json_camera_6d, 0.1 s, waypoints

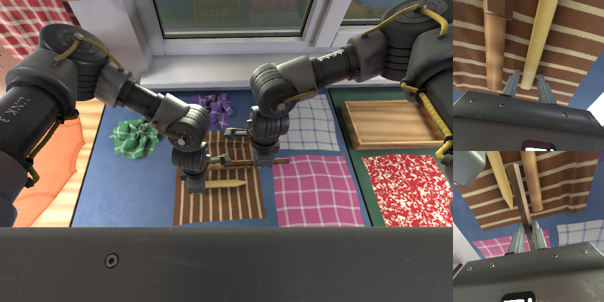R 92 32 674, 0 47 88, -5 -88 47, 17. L -84 106 711, 0 47 88, 5 88 -47, 36. Base. Head 0 62. Camera 1474, 0 -47 -88
{"right": {"position": [0.092, 0.032, 0.674], "rotation": [-0.999, 0.047, -0.027, -0.054, -0.882, 0.469], "gripper": 0.017}, "left": {"position": [-0.084, 0.106, 0.711], "rotation": [0.999, -0.046, 0.023, 0.052, 0.882, -0.468], "gripper": 0.036}, "base": [0.000, 0.000, 0.000], "head": [-0.001, 1.081]}

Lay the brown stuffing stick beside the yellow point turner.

{"right": {"position": [0.091, 0.032, 0.674], "rotation": [-0.999, 0.047, -0.027, -0.054, -0.882, 0.469], "gripper": 0.014}, "left": {"position": [-0.085, 0.101, 0.701], "rotation": [0.999, -0.047, 0.023, 0.052, 0.883, -0.467], "gripper": 0.036}, "base": [0.000, 0.000, 0.000], "head": [-0.004, 1.082]}
